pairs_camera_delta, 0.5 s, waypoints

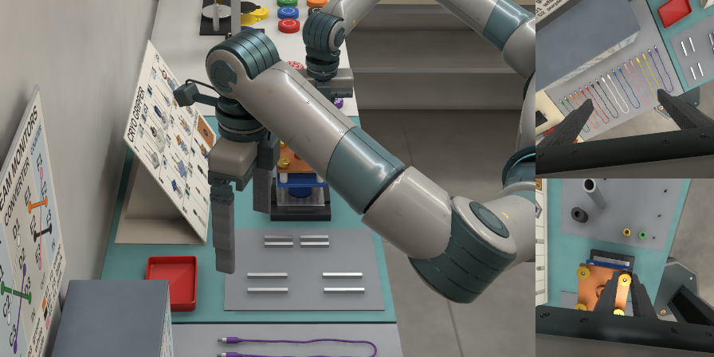R 111 -84 1946, -1 82 58, 100 -2 4, 23. L -32 74 1223, -1 82 58, 34 -54 77, 128. Base. Camera 1979, 1 -82 -58

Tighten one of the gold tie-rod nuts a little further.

R: position x=+1 y=+0 z=+0 rotation rx=+0.0 ry=+0.5 rz=+0.2 grip=+11 | L: position x=+0 y=+0 z=+0 rotation rx=+0.0 ry=+0.0 rz=+0.1 | base forward=+0 left=+0 turn_left=+0.0
